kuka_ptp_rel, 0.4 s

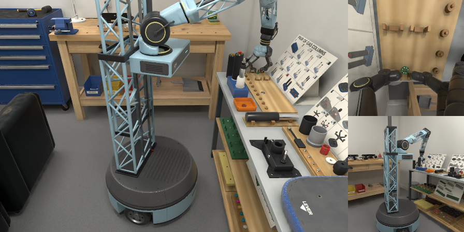R joints -20 63 41 86 -46 52 -121, 575 532 791, -5 -2 -100, -95 -30 6, 21, tips 0 -23 158, 30 122 160, 0 21 160, -30 122 159. Torso joints 509. Base. Camera 493 -1124 1450, -24 80 -55, 96 29 1

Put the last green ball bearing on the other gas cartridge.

PTP_REL {A1 -0.48, A2 1.39, A3 -0.87, A4 -0.39, A5 -0.70, A6 -1.17, A7 0.28}
GRIP(23.9)
